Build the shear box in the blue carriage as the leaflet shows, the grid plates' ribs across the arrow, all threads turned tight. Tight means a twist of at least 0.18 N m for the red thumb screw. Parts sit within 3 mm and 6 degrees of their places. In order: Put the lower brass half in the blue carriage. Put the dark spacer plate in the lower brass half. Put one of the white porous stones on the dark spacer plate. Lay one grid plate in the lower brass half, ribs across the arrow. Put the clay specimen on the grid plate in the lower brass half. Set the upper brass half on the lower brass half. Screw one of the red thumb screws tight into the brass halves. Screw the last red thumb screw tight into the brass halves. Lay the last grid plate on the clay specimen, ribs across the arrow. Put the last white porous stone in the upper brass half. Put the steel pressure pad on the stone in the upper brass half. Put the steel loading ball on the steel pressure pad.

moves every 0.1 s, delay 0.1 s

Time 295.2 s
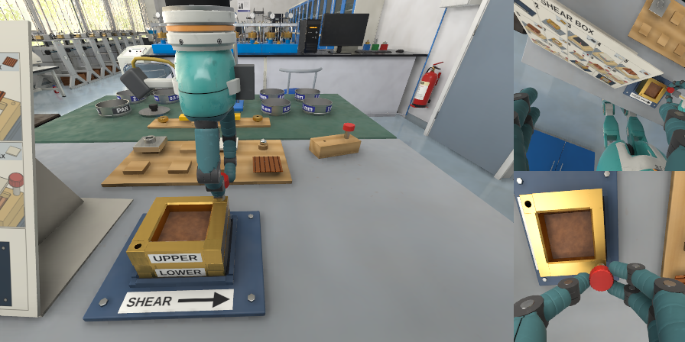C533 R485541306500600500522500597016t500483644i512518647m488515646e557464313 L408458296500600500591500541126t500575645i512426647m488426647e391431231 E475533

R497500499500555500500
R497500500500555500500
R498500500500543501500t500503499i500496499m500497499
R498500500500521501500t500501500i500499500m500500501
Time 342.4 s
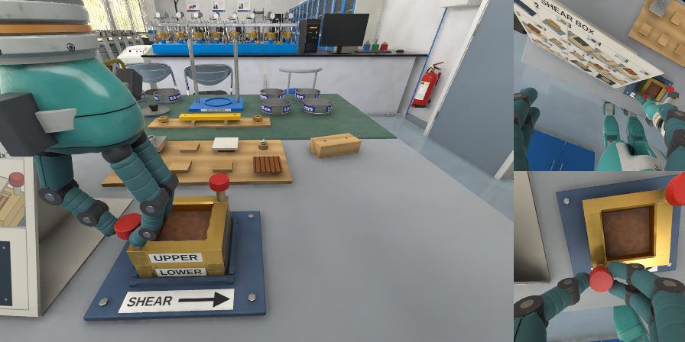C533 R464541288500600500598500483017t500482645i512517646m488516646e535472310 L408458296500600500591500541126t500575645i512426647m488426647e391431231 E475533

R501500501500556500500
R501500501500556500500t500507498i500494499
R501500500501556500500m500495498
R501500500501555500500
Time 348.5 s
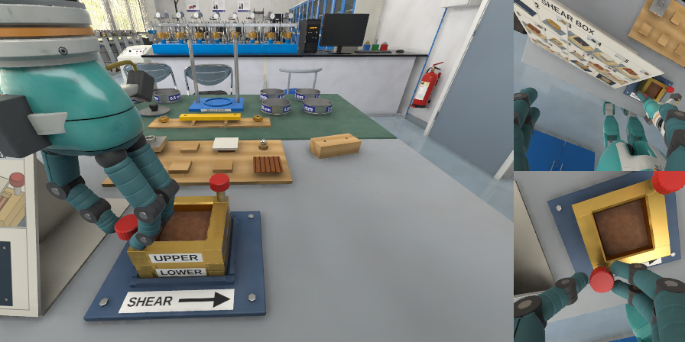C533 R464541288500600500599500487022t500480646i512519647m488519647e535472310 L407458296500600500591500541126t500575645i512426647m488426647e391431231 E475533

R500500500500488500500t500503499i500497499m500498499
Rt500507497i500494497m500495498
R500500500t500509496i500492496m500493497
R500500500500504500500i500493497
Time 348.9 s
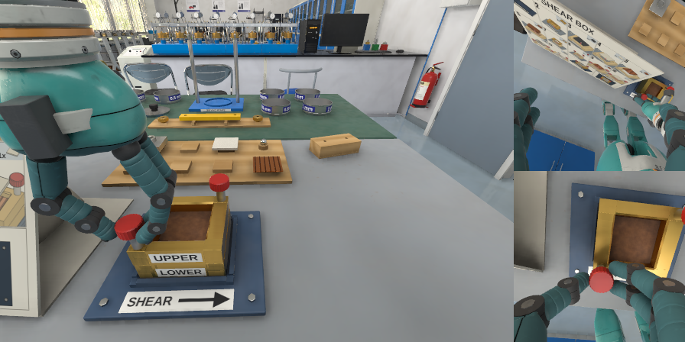C533 R464541288500600500599500516018t500482645i512518647m488517646e535472310 L408458296500600500591500541126t500575645i512426647m488426647e391431231 E475533

R500499500500523500500t500509497i500492498m500493498
R500499500500544500500e500500500
R500499501500554500500
R500500501500555501500
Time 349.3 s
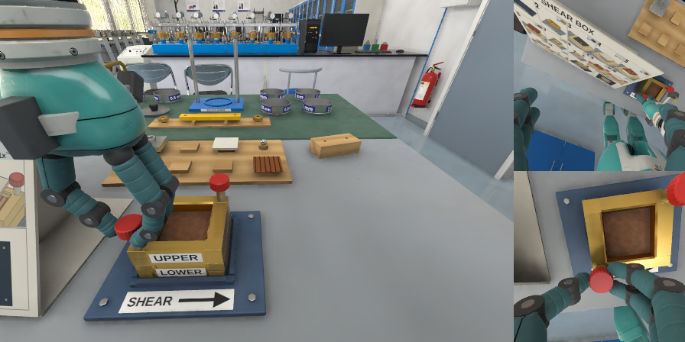C533 R464541288500600500598500482017t500483645i512517647m488517646e535472310 L408458296500600500591500541126t500575645i512426647m488426647e391431231 E475533

R500500500500555501500
R501500500500556500500
R501500500500556500500
R501500500500556500500e501502500
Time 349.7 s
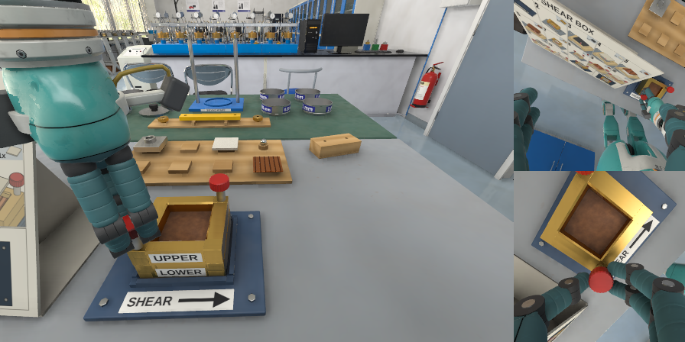C533 R464541288500600500545500411017t500483645i512517647m488516646e536475309 L408458296500600500591500541126t500575645i512426647m488426647e391431231 E475533

R501500500500555500500
R501500499500555500500
R501500499501556500500
R501500499501556500500
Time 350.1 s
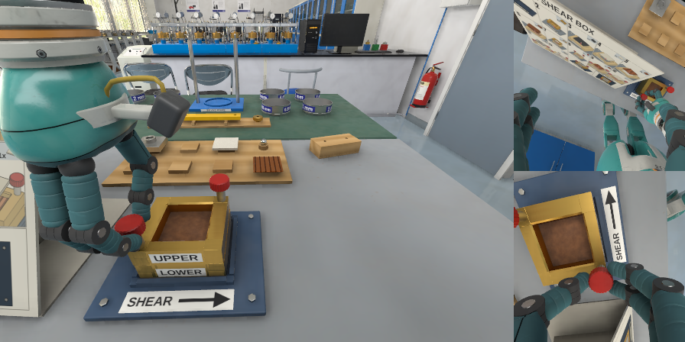C533 R465541289500600500475500403017t500482645i512517647m488516646e536476309 L407458296500600500591500541126t500575645i512426647m488426647e391431231 E475533

R501500499500555501500
R501500498500556501500
R501500498500556500500e500504499
R500500498500555500500
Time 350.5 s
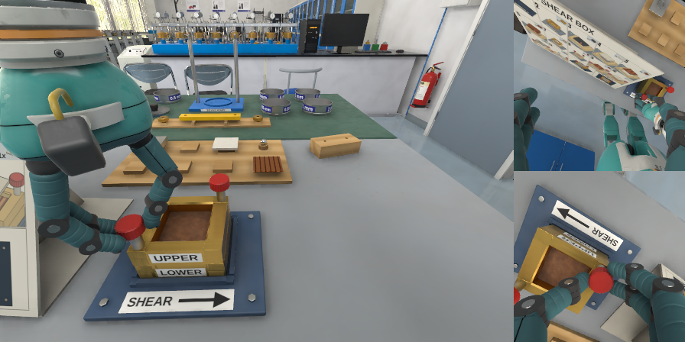C533 R465541288500600500411500453017t500482645i512517647m488516646e537480309 L408458296500600500591500541126t500575645i512426647m488426647e391431231 E475533

R500500498500556500500
R500500498500556501500
R499500498500556501500
R499500498500555500500
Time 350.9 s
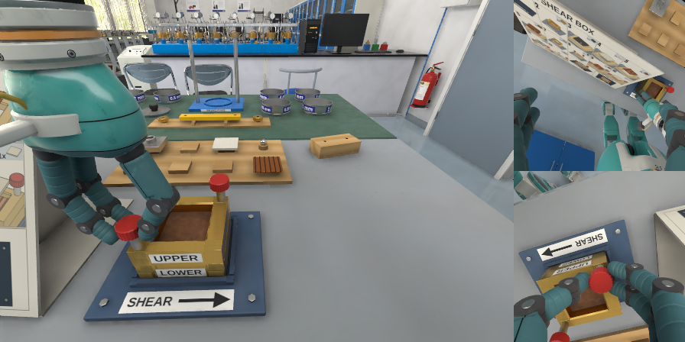C533 R465542288500600500406500534017t500483645i512517647m488516646e537482309 L408459296500600500591500541126t500575645i512426647m488426647e391431231 E475533

R499500498500555500500
R499500498500555500500e499506498
R498500498500555501500
R498500499501556501500
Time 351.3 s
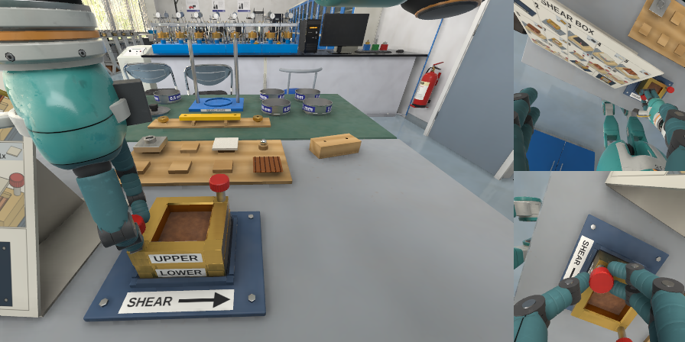C533 R465542288500600500470500596017t500483645i512517647m488517646e536487307 L408458296500600500591500541126t500575645i512426647m488426647e391431231 E475533

R498500499500556500500
R498500499500555500500
R498500500500555500500
R499500500500552501500t500506497i500494498m500495498e499509497
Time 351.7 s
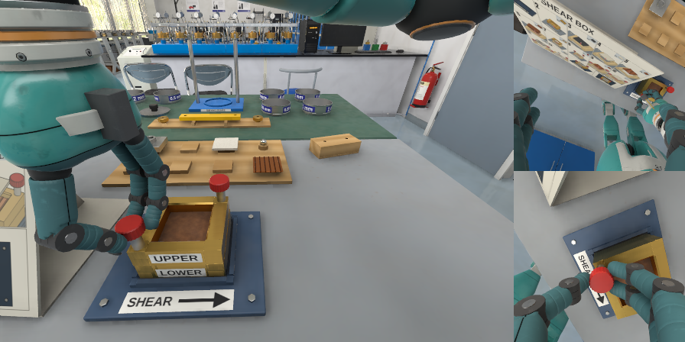C533 R464542287500600500551500586017t500483645i512517647m488517646e536492306 L408459296500600500591500541126t500575645i512426647m488426647e391431231 E475533

R499500500501533501500t500502499i500498499m500498499
Rt500499500i500501500m500501500
Rt500498500i500502500m500502500
Rt500497500i500503500m500503500
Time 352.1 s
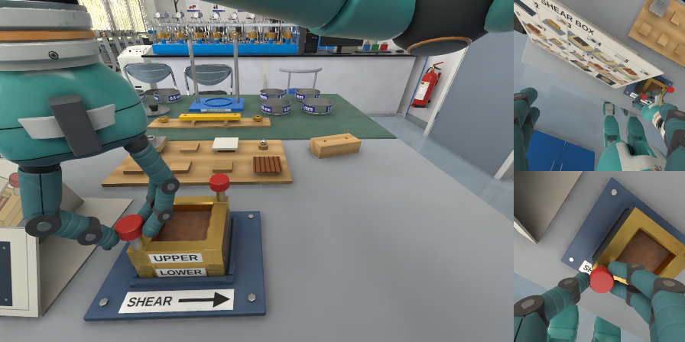C533 R464542288500600500580500560018t500482645i512518647m488518646e536493305 L408458296500600500591500541126t500575645i512426647m488426647e391431231 E475533

Rt500497500i500503500m500503500
Rt500497500
hold
R500500500500496500500
R500500500500476499500t500499500
